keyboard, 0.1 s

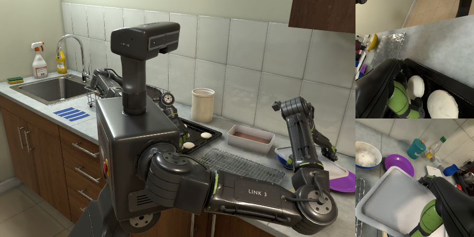R 436 501 834, 1 100 -1, 95 -1 32, 96, tips 16 -26 115, 22 120 115, 4 120 117, -12 120 114, -28 112 97. L 20 668 1196, 19 98 7, -33 0 94, 31, tips 15 -15 109, 16 -78 108, 6 -44 64, -10 -42 57, -22 -42 52. Base. Camera 1575, 1 40 92, 100 -3 0

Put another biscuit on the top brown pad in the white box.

L> d4 r16 w1 x15 ring -1 -1 0 little 0 0 -1
